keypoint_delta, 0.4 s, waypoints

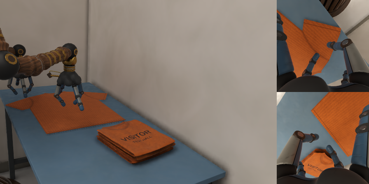R -338 518 1389, 0 100 0, 78 0 63, 45, tips 0 -32 178, 143 0 161, 0 32 177, -143 0 161. L -752 602 1755, 0 100 0, -84 0 -54, 44, tips 0 32 178, 146 0 158, 0 -32 177, -145 0 158. Base. Camera 1489, 2 30 96, 100 -7 0

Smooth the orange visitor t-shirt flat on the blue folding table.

R469543492507500507495500492t500505499i502500498m500493498r498500498 L487516492511500506491499493t500494498i498500502m500509497r502500502 B500500500
